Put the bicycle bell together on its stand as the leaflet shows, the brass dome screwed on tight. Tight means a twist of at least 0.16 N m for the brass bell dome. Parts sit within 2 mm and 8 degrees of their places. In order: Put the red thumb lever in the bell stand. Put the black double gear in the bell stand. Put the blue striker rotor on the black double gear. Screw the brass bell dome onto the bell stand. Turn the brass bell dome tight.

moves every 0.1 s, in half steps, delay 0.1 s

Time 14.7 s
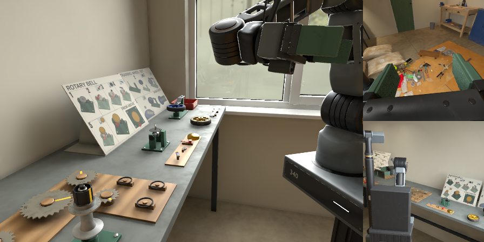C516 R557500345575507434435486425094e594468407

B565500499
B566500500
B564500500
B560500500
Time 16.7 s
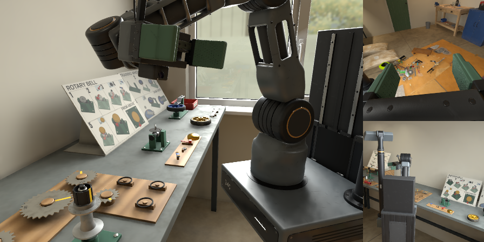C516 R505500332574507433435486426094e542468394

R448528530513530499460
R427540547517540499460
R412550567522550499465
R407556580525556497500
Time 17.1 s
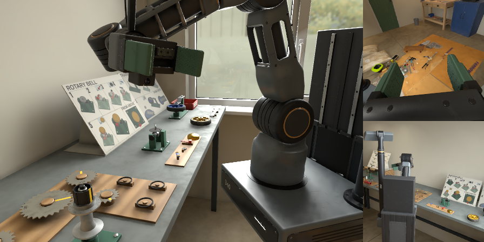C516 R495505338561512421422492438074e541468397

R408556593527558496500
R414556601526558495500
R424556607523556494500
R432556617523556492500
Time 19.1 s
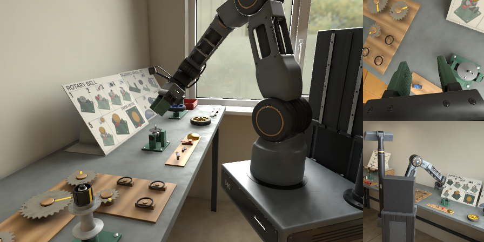C516 R478554463438573472469509595048e550468422

R592540596511546486500
R592546586509542487500
R574556565508532490500
R554562541507522492500
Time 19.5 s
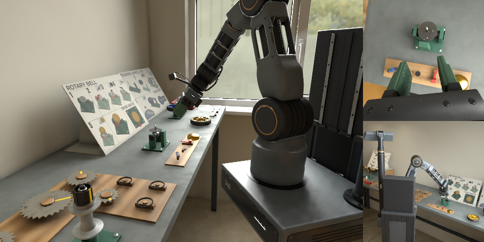C516 R499563485441581500504502600048e554469427

R528556518504512494500
R511542506
R504524500
hold
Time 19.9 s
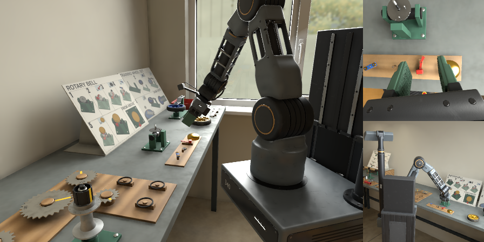C516 R504573489444582506511500599048e553471432

hold
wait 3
R499502498
R499504498
hold
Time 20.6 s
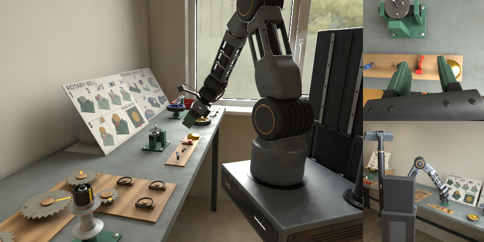C516 R504573489444582506511500599048e553471432

hold
hold
R501512488500500500482
R503524479
R503536472
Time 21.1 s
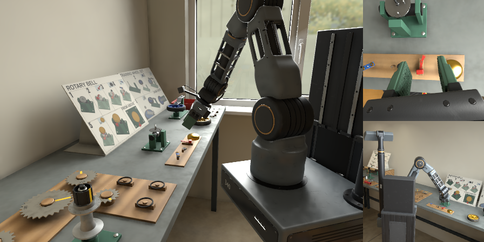C516 R504575487444582506511500599048e553471432

R502542475
R501540484
R502536495
R500534500
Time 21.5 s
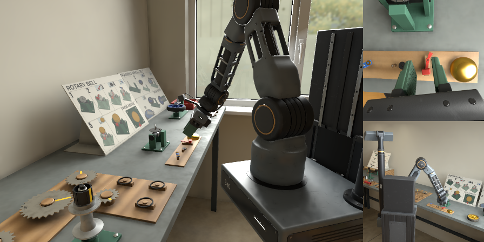C516 R504582483444582506511500599030e551472435

R500532500
R500526500
R502518499
R502510499
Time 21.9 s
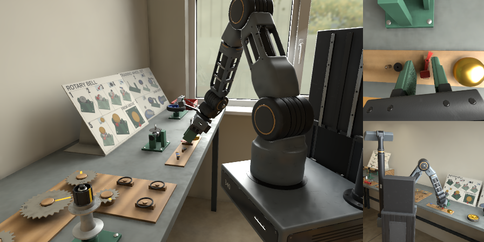C516 R504588483444582506511500599030e549475440

hold
hold
R500502500500500500483
hold
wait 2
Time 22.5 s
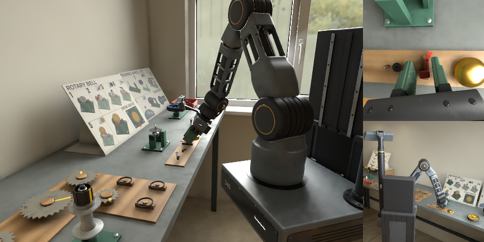C516 R504589484444582506511500599026e549475440

hold
hold
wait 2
R502496499
R499488498
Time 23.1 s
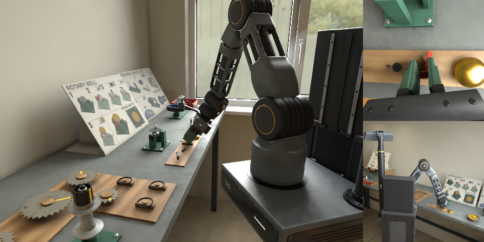C516 R504589483444582506511500599017e549475440

R495474498500502500500
R486460498500504500500
R469444494500508500500
R452436491500512500500
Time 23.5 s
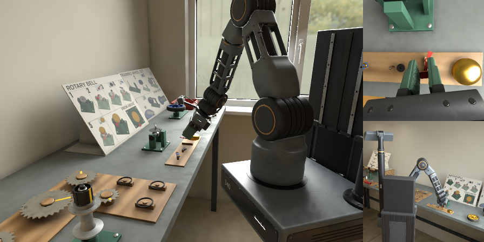C516 R503583483444583507512500599017e550473436

R434438491500514500500
R425450490501516502500
R423472491499516503500
R430494490499514503500
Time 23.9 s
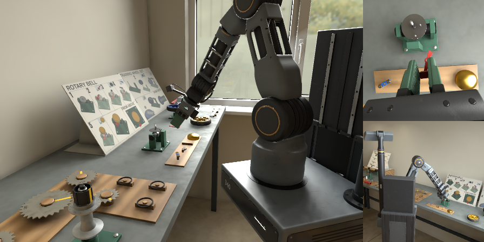C516 R488570482445583514523499597017e548469425

R449506495498508501500
R472510497500504500500
hold
hold
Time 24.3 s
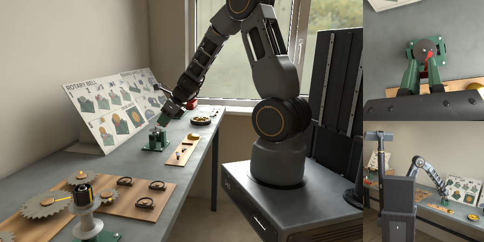C516 R479570481446583516529500596017e545470426

R501502497
hold
R502504499
R502510499
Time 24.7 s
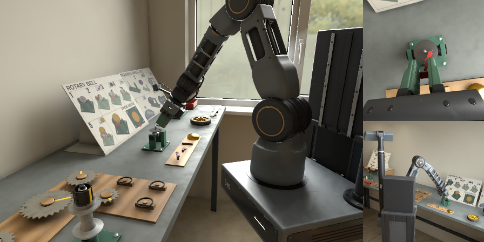C516 R479571481446582516529500596017e545470426

R503516501500498500500
R502516499
R502512499
R502510499
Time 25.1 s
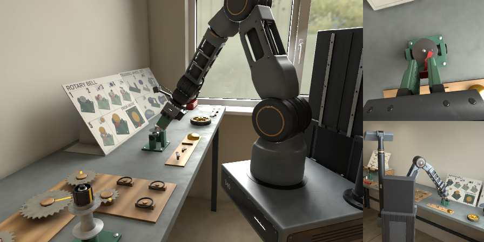C516 R479573481446582516528500596017e544471427

R500510500
R500508500
hold
hold
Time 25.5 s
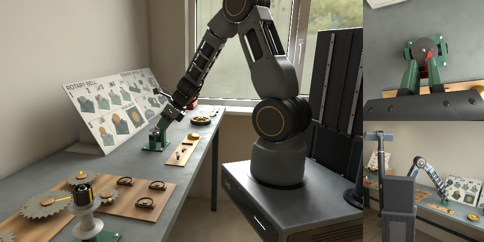C516 R479574481446583516528500596017e543471428

R502502499500500500510
hold
hold
hold
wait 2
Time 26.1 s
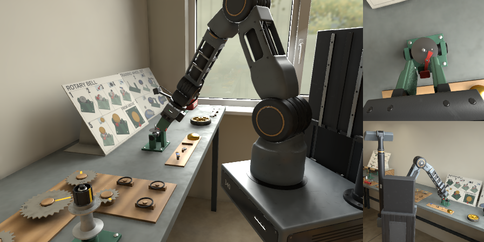C516 R480574481446583516528500596027e543471428

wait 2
R499496498500498500500
R499486498500496500500
R502470499502494499500
R504460498503492497500
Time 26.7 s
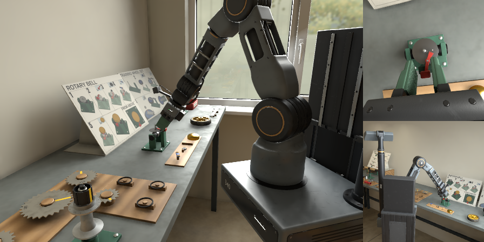C516 R479572481446583515527500596027e544471427

R504456498505496496500
R505462498503504497500
R511480495498522501500
R519500493492538506500
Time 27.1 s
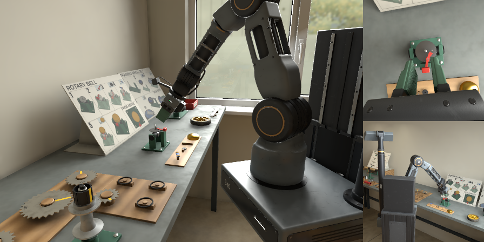C516 R480564481447583516525497597027e548468422

R523518492487552510500
R527528492486562513500
R529532491486566513500
R531534490489562509500
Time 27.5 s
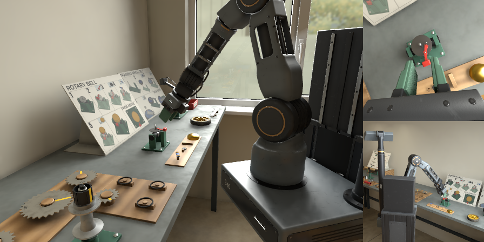C516 R484565479450582528556506582027e550467419

R529532491496540500500
R521526493504518494500
R515520495511506491500
R517522494510508489500
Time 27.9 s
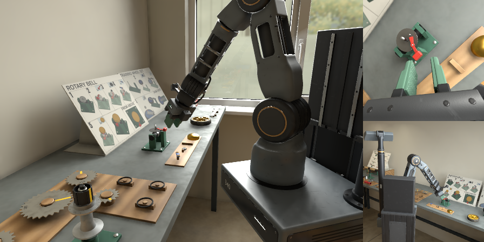C516 R489570478459582540578510561027e550467417

R527530492504528494500
R534538489497552499500
R536540488496564500500
R535540486496564500500
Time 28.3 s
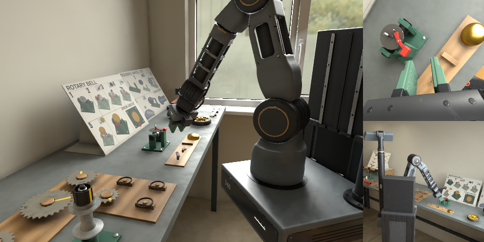C516 R494575476471582550589504545027e547467417

R532540488498554496500
R524540491499542494500
R515534495499524494500
R507524497498510495500
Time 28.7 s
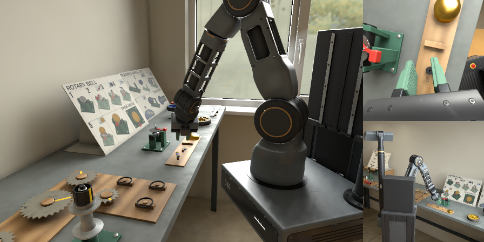C516 R501582474494583556600503507027e540470420

R502512499
hold
R502504499500500500500
R502502499
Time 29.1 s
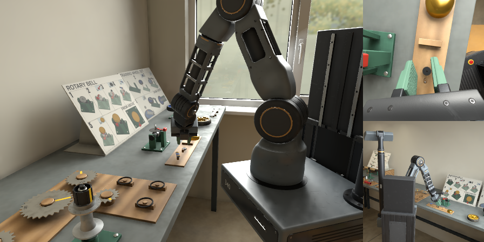C516 R501585474499584555600500502027e537471421

hold
R501506502
R503514503
R503522503
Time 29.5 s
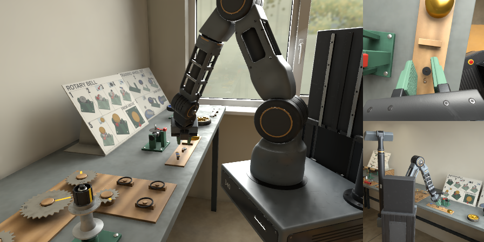C516 R502586474499584555600500502027e537471422

R503526501
R502524499
R500518500
hold
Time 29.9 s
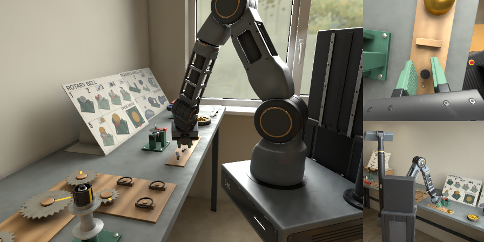C516 R502590474499584555600500502027e534473424

hold
R502502499
R502502499500500500485
hold
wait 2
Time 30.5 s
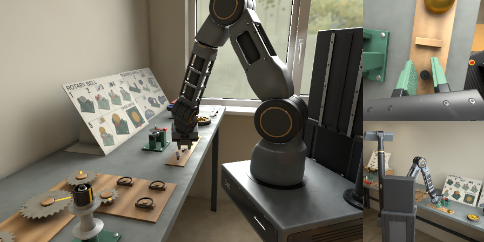C516 R502591475499584555600500502027e533474425

hold
hold
hold
hold
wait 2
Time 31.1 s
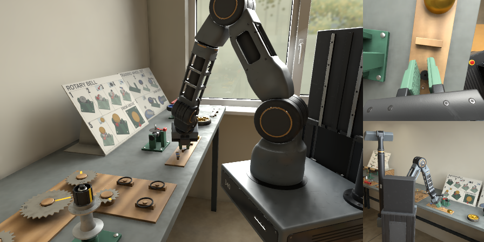C516 R502591475499584555600500502017e533474425

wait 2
R502496499
R502488499
R500476500
R495464502
R481450511
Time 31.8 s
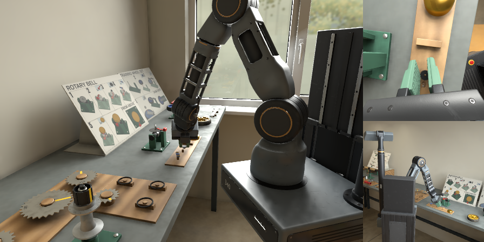C516 R502588475499584555600500502017e536472423

R465442520
R449432532
R438430537
R431436542
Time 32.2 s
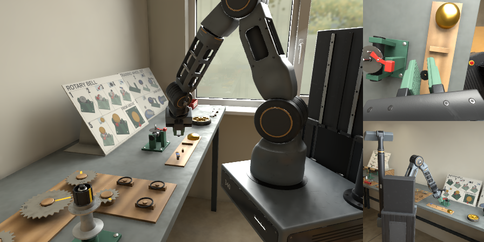C516 R493574480499584555600500502017e540470419

R428452544503500501500
R430476543
R436498538
R457510526
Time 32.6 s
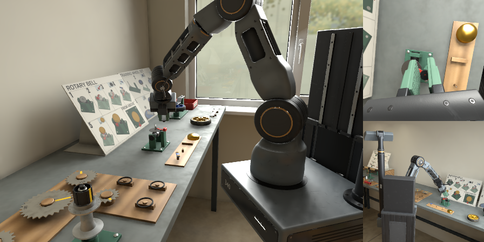C516 R480565488499583555600500502017e536472422

R480512514
R495508502
hold
hold
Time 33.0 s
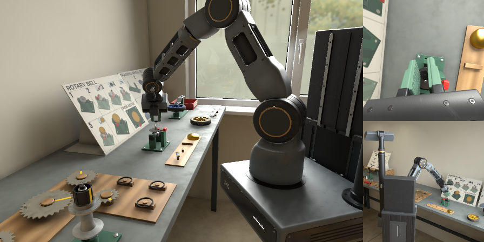C516 R474567492499583555600500502017e531475425

hold
hold
hold
R510498493
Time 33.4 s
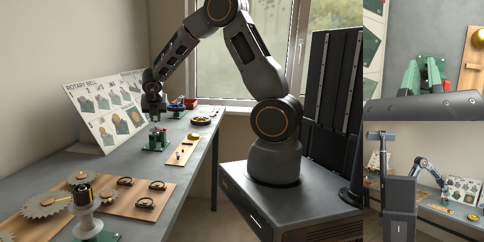C516 R473567492499583555600500502017e532474424

R512496492500500500500
R514494492
R512496492
hold
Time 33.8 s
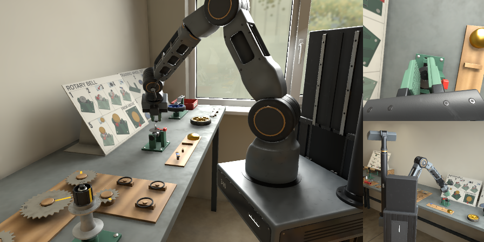C516 R475567491499583555600500502017e535472422

hold
hold
R500506500
R500510500
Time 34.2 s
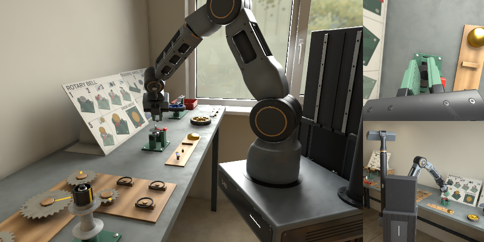C516 R475566491499583555600500502017e534473423

R500514500
R500518500
R500522500
R500524500
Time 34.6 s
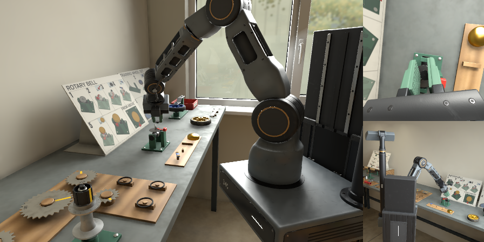C516 R475568491499583555600500502017e532474424

R500522500
R498516501
R499514503
R498516501
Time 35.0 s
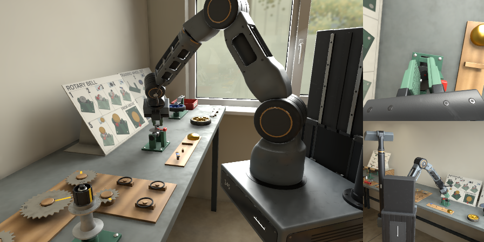C516 R475572491499583556600500502017e529476426

R500514500
hold
hold
hold
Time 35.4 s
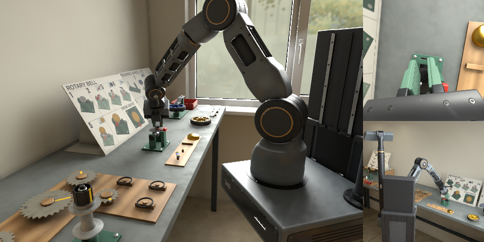C516 R475573491499583556600500502017e529477427

R500502496
R499498498
R499492498
R498488501
R494488501
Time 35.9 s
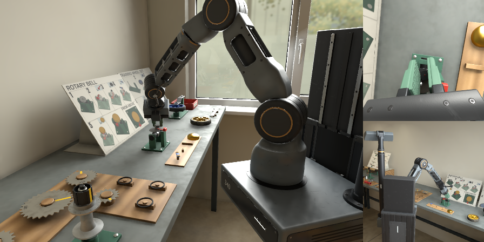C516 R475572491500583555600499502017e529477427

R495494498
hold
R499500498
hold
hold
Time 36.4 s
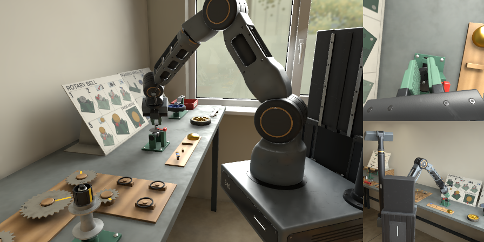C516 R474571491499583555600500502017e529476426

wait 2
R500502500
R499502503
R497502503
hold
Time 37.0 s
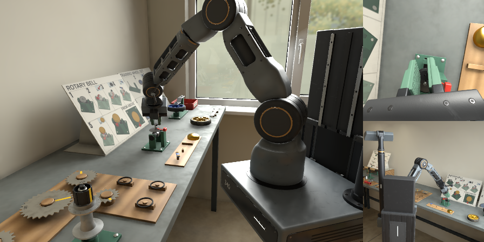C516 R474571492499583555600500502017e529477427

hold
hold
R505502496
R506502495
R506502493
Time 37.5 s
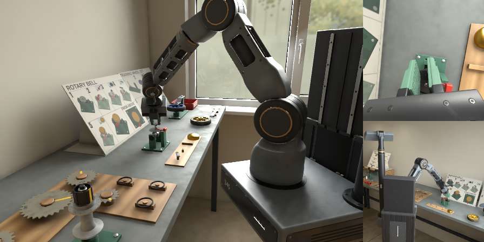C516 R473571492499583555600500502017e529477427

R506500493
hold
hold
hold
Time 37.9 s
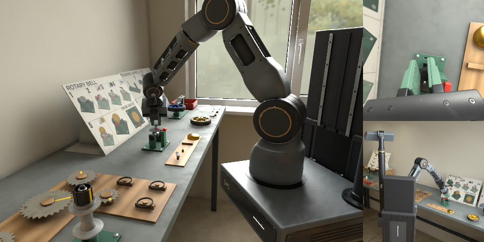C516 R474571491499583555600500502017e529476426

hold
hold
R505500496
hold
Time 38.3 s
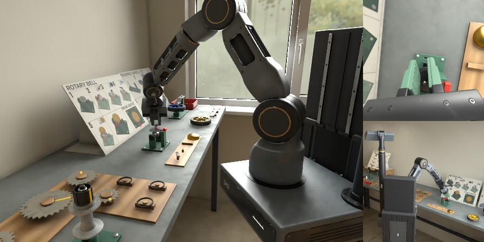C516 R474571491499583555600500502017e530476426

hold
R504502498
hold
hold
hold
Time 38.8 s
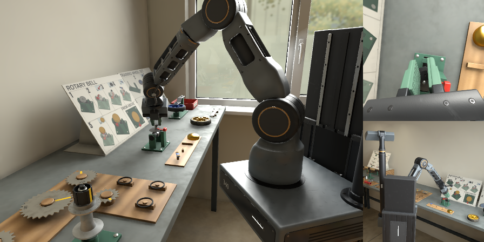C516 R474572491499583555600500502017e530476426

R504502498
R504504498
R504506498
R504508498
R504508498
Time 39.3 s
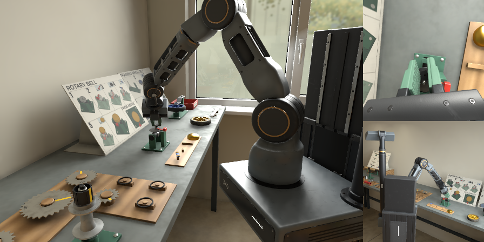C516 R474572491499583555600500502017e530476426

R504510498
R503510497
R503508497
hold
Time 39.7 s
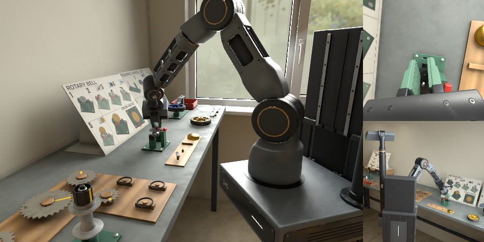C516 R474574491499583555600500502017e529476426

hold
R504502498500500500510
R504502498500500500507
hold
hold
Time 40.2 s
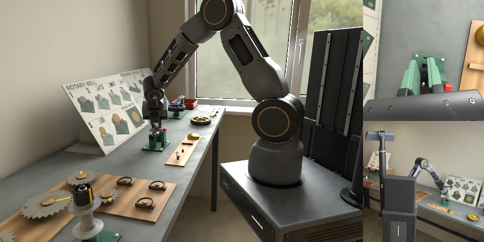C516 R474574491499583556600500502017e529476426

hold
hold
hold
hold
R503492497
